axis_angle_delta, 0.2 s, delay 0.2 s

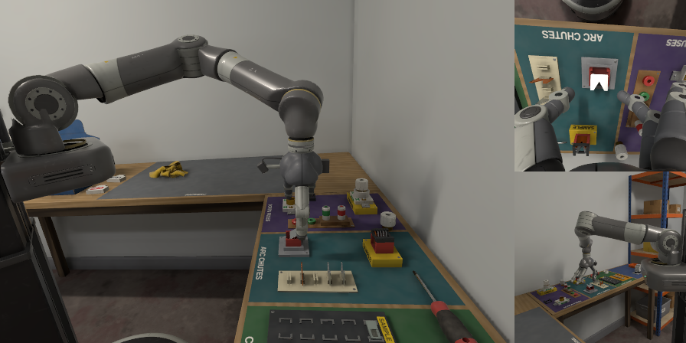R 509 -352 84, -2 4 -100, 67 74 1, 76, tips 0 -58 176, 30 121 160, 0 41 178, -30 124 157. Base. Camera 71 -812 414, 54 78 -30, 80 -59 -8

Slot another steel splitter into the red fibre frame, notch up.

position: 0.2 -0.1 -0.5; rotation: 0.71 0.71 -0.01 12.6; gripper: 5.4; thumb: 0.0 1.7 0.0; index: 0.0 0.5 -0.4; middle: 0.0 -0.7 0.0; ring: 0.0 0.0 0.0
base: 0.0 0.0 0.0
